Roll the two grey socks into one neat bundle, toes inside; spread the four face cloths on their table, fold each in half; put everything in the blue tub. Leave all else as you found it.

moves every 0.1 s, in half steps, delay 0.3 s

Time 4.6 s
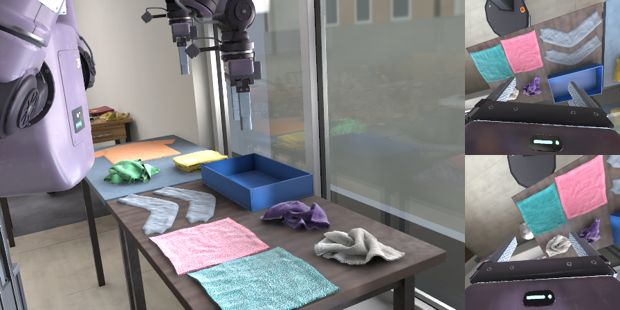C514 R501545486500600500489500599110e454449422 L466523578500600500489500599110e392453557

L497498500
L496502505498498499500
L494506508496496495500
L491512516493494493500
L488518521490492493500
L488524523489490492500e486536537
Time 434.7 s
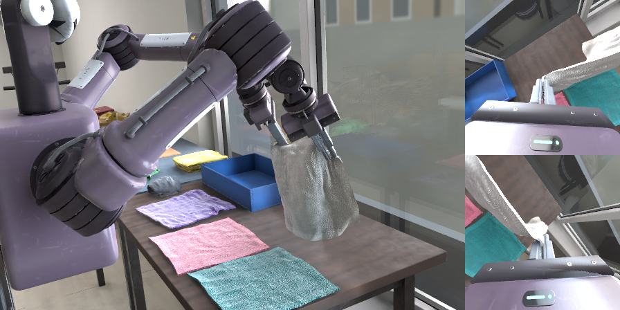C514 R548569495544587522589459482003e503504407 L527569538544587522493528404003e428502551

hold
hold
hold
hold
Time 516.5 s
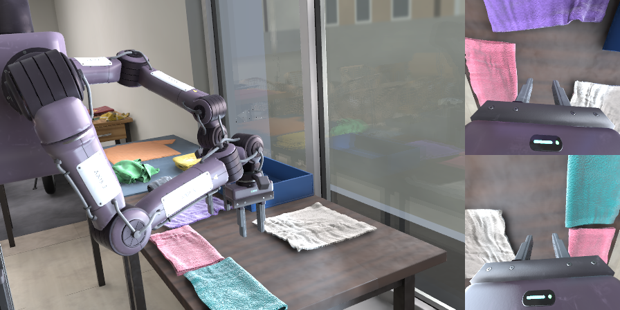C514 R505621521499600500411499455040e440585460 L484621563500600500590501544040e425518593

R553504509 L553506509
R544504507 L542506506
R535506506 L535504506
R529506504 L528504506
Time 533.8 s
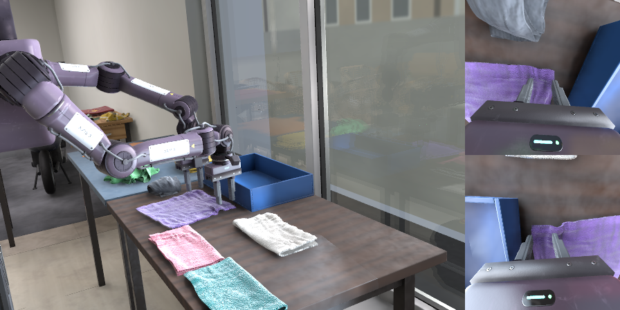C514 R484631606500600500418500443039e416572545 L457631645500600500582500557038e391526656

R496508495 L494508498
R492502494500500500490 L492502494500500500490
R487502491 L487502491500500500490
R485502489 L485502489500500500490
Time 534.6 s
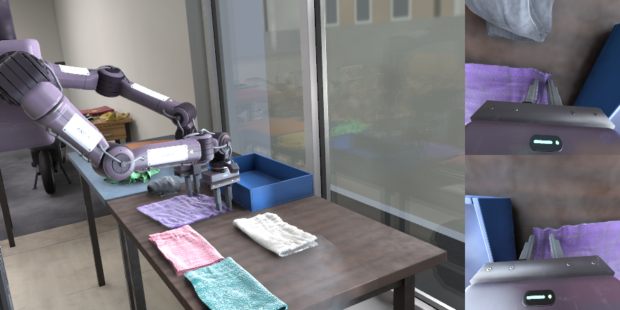C514 R482636604500600500419500442029e415573544 L455635644500600500582500558013e391530655

hold
R497502498500500500490 L495502496500500500495
R497502498500500500490 L495502496500500500495
R497502498500500500490 L494502498
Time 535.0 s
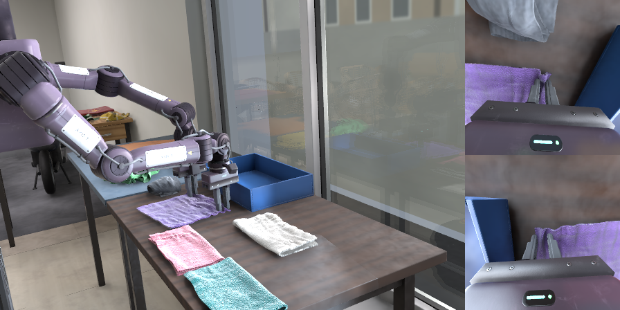C514 R482636604500600500418500442019e414574543 L454635643501600500582499558010e390530656

R497502498500500500491
R497502498500500500495
L496502499500502503490
hold
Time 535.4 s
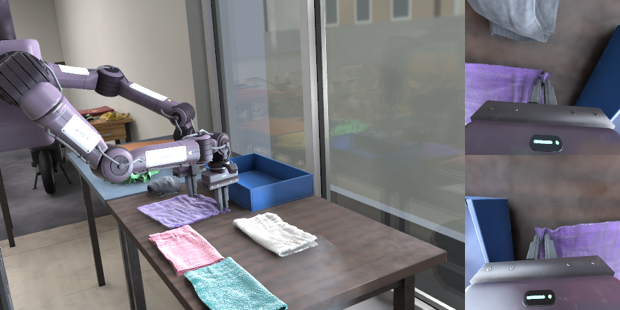C514 R482636604500600500419500442007e414574543 L454635643501600500581499558005e390530657

L494502498500500500500
hold
L496502499
hold
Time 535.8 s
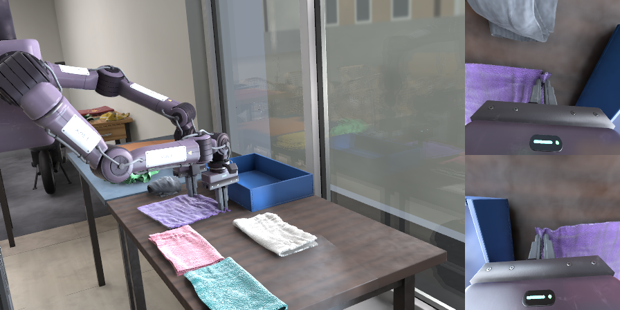C514 R482636604500600500419500442005e414574543 L454635643500600500582500557004e390530656

hold
R492488494 L491488496
R485474489 L484476491
R482468487500502500490 L481468489
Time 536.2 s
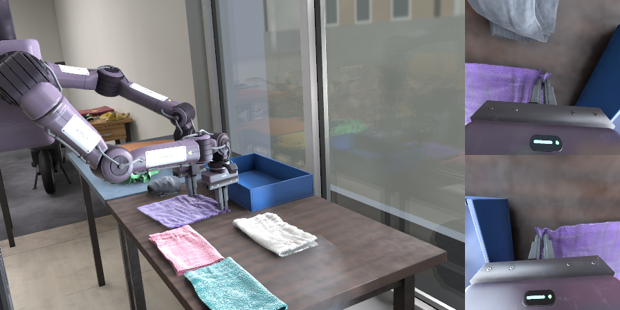C514 R482636604500600500419500442005e414574543 L454635643501600500582500558004e390530656

R481466486 L478464486
R477464484 L476464482e495478514
R476464482 L475464484e492476514
R473468483 L471468482
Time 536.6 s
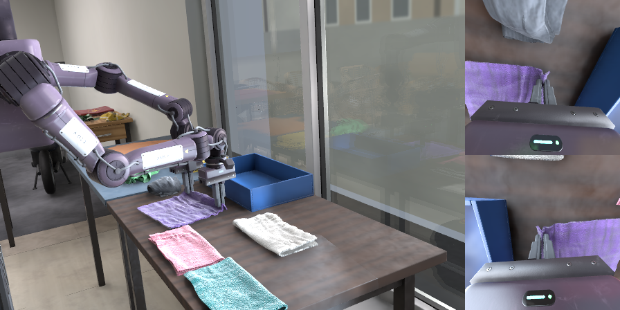C514 R479630602500600500418500443004e412576541 L451630641501600500582500558004e388527660

R470470480 L468470479
R469474478 L466474478
R469478478 L466476478
R469484478 L468482476
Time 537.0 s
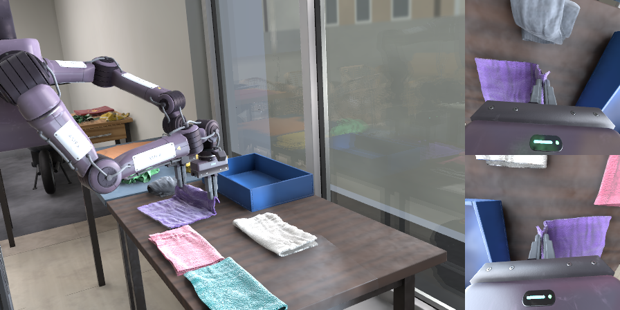C514 R475624599500600500418500443004e407579539 L446624638501600500582500558004e385522665

R469488478 L468488476
R469498475 L466498475
R468506476 L465506477
R469512478 L466512478
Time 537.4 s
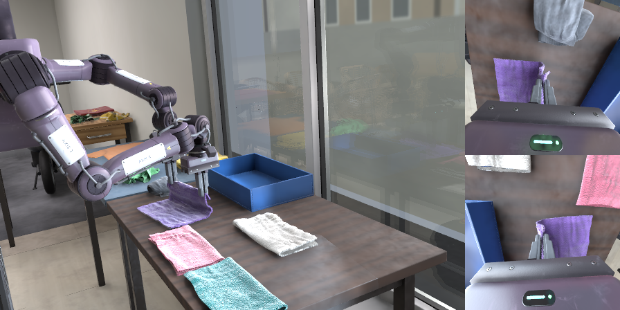C514 R467619594500600500418500443004e401583536 L439619633501600500582499558004e381520668

R471516479 L469516478
R472520480 L471520479e501508498
R477522481 L473522483
R480524483 L476524485
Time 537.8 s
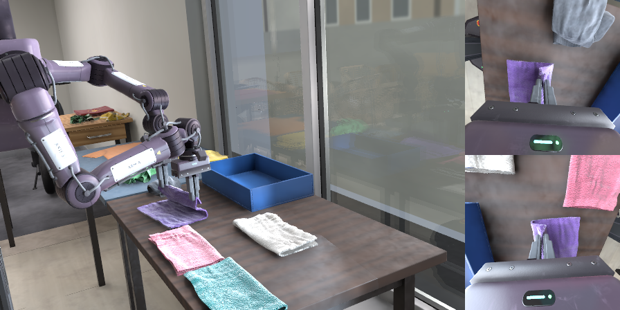C514 R461620589500600500418500443004e394586532 L432620628500600500582500558004e379521670

R479528485 L476530485
R481534486 L478534486
R482536487 L481534486
R488522489 L489520492
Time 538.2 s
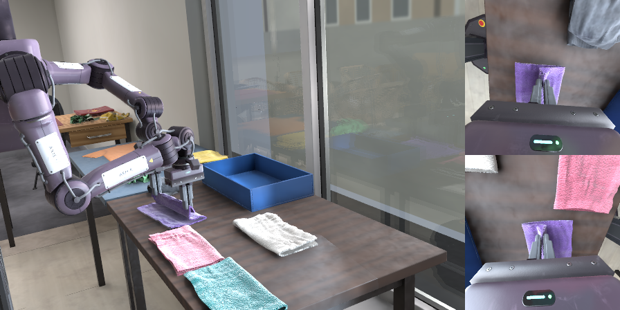C514 R455626585500600500418500443004e389588527 L426626624500600500582500558004e379524670

hold
hold
hold
hold
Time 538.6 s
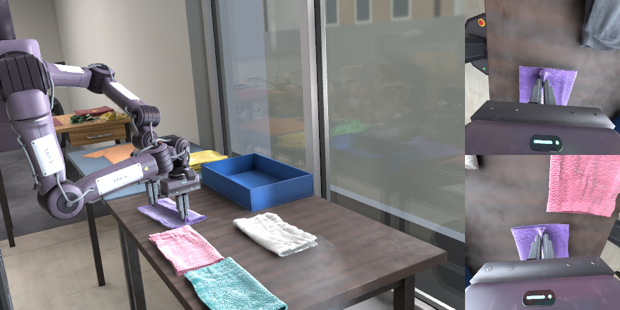C514 R452632583500600500418500443004e386589523 L423632622500600500582500558004e378528670

R497500498500498500510 L497500498500500500510
R495500496500498500523 L495500496500500500523
R494498495 L491500496
R492498494500500500536 L491498496502500501533
R490500493 L490498493
R489498492 L490496490
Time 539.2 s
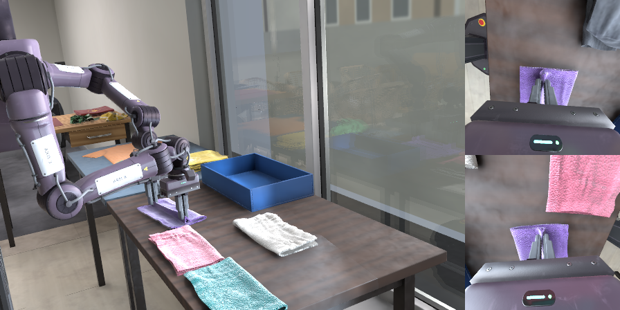C514 R452632583500600500418500442004e385589523 L422632622500600500582500558013e378528670

R487490491 L487492491
R484484488 L485484489
R484476488 L485474489
R487468491 L487468491
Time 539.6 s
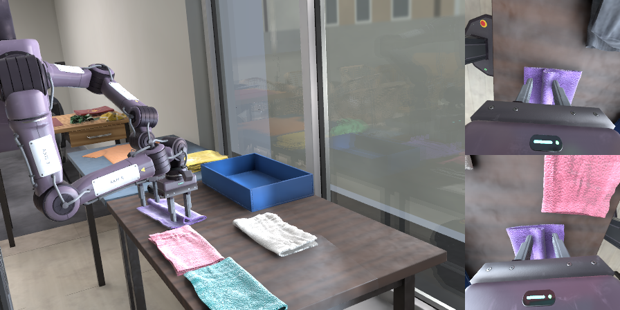C514 R450632581500600500418500442040e384589522 L420632620500600500582500558039e378528670

R495464496 L494466495
R503464502 L503466500e499480504
R508466506 L508466506e499478504
R511470505 L510468507500504500505e499478504
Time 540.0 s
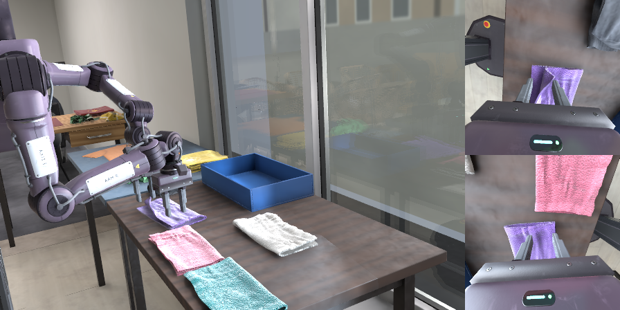C514 R447626579500600500418500442040e381589521 L418626619500600500582500558039e377526671

R513478509 L510472510503516500500
R516486512 L509476514504530498510
R519490514 L508480520504536498500
R523492516 L506482526506536499514
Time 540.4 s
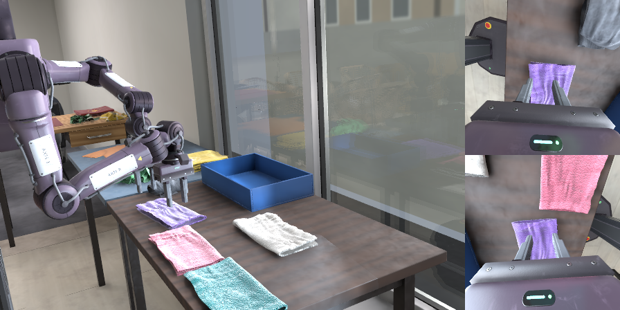C514 R449620581500600500418500442040e383589524 L419620620500600500582500557039e377522672

R526492522 L506482532506536499500
R531494525 L507482535506536499505
R534496527 L505484538506536499500
R534496527 L503486540506538499506
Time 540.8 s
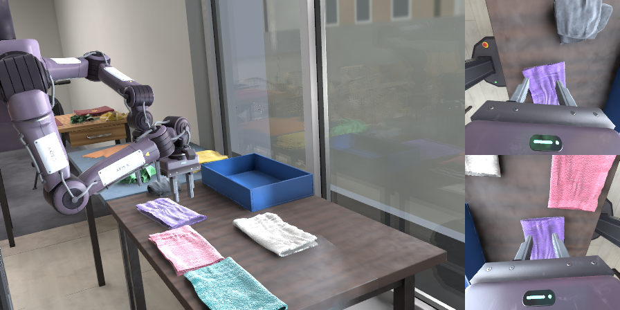C514 R454617585500600500418499442040e387588528 L422615625502600504595497531054e376517673

R520496517 L503488537506538499500e486478509
L501490536506536499504e487476508
R498498496 L501490533504536498500e483484510
L502494531504536498505
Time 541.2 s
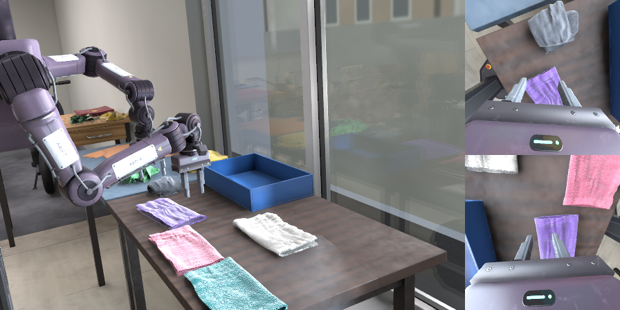C514 R462616591499600500418499442040e395585534 L423612634504600507600496502065e373513676

L503498530506534499500
L504498528506532499504
L501498526504532498500
L500498524504530498504
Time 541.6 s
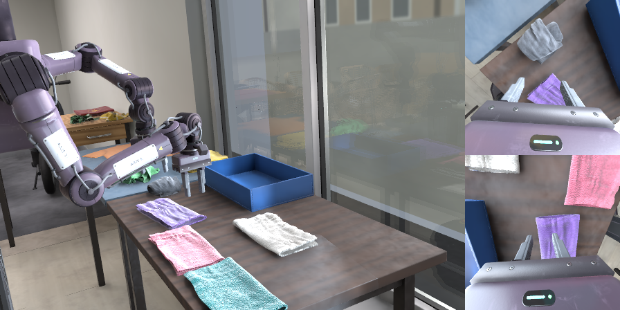C514 R462616591500600500418500442040e396585534 L424610642507599509597495474074e369509678

L500498524506530499500
L501500526506532499505
L502500524504532498500
L501500523504532498504
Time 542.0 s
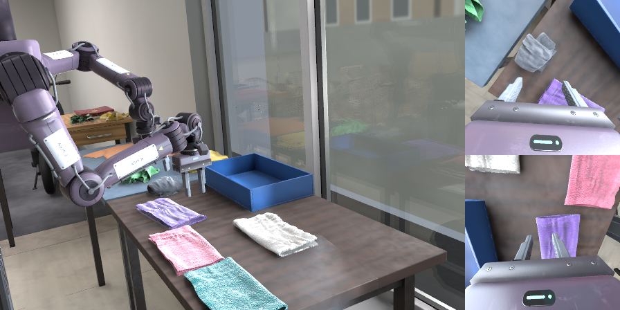C514 R462616591500600500418500442040e396585534 L424610648510599510588496452082e365508680

L498500523504530498500
L499500522506530499504
L499500522506532499500
L498500520504532498505
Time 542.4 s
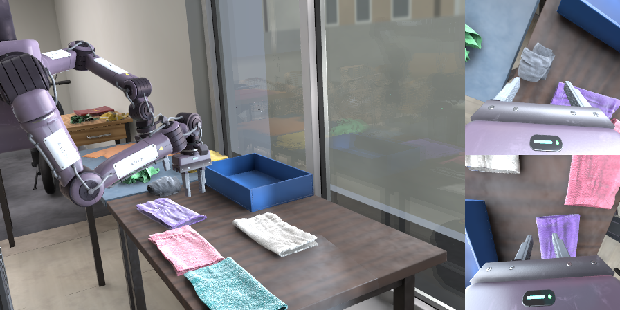C514 R462616591500600500418500442040e396585534 L425611654514599510573497432091e361507682

L499500519504530498500
L497502518504528498500
L497502510503518500500
hold
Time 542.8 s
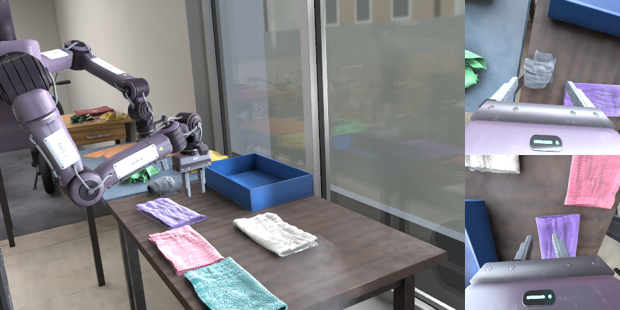C514 R462616591500600500418500442040e396585534 L425611659517598510554499416100e357506684

hold
hold
hold
L500498497
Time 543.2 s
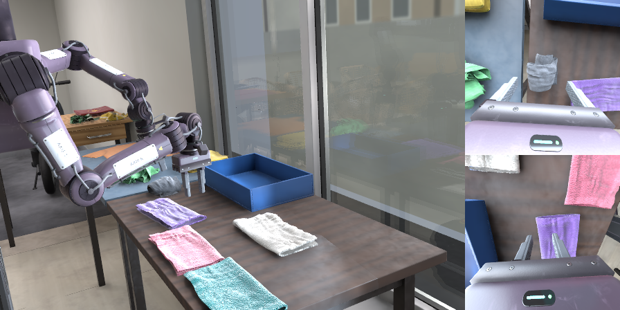C514 R462616591500600500418500442040e396585534 L425612662519598509545500411100e354506684

R501500496 L501498496
hold
L501498496
hold
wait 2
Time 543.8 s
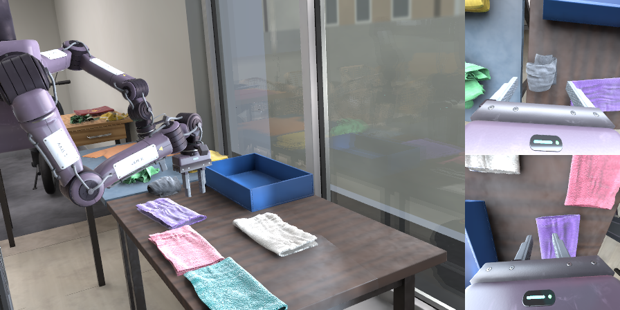C514 R462617591500600500418500442040e396585534 L425612661519598509545500411100e355506684

Re509498491
hold
Re511498491
hold
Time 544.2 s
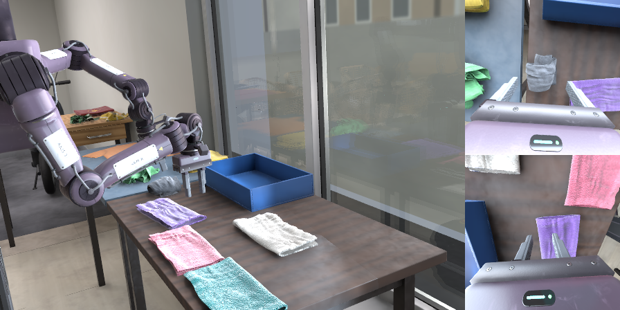C514 R462617591500600500418500442040e396585534 L425612661519598509545500411100e355506684

hold
hold
B501500500
B507499501
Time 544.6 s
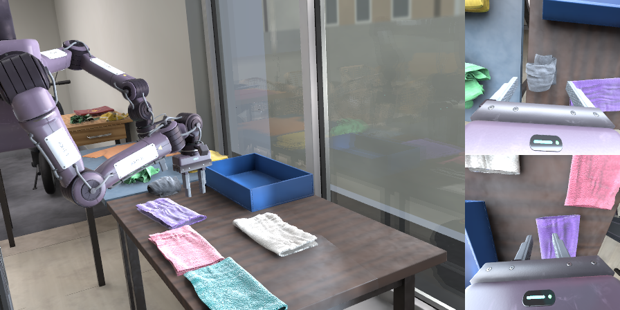C514 R462617591500600500418500442040e397585532 L425612661519598509545500411100e355506684

B516498502
B521497502
B517497501
hold
hold
